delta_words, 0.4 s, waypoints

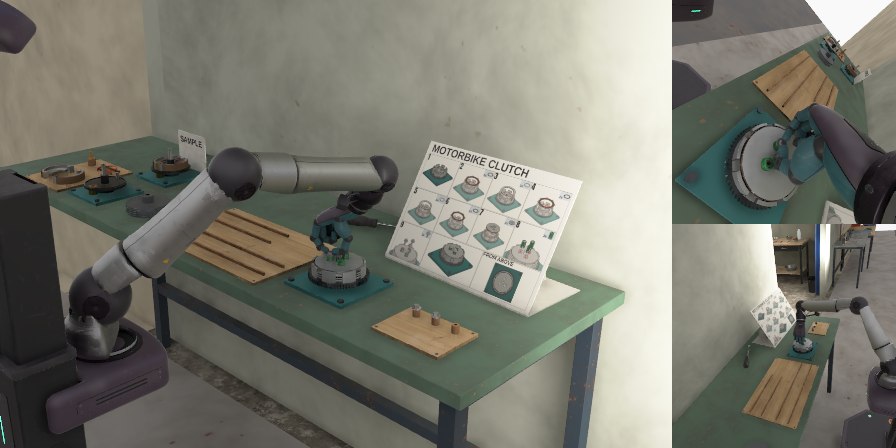R -10 725 1702, 0 100 2, -84 -1 55, 0, tips 17 35 106, 18 58 108, 6 43 71, -10 40 63, -21 40 57. Base. Camera 787, 0 36 93, 100 0 0

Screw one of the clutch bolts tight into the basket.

R down 2 near 1 tipnear 1 ccw 5 close 1t501502498i501497498m500500500r500500501l500500502 B500500500
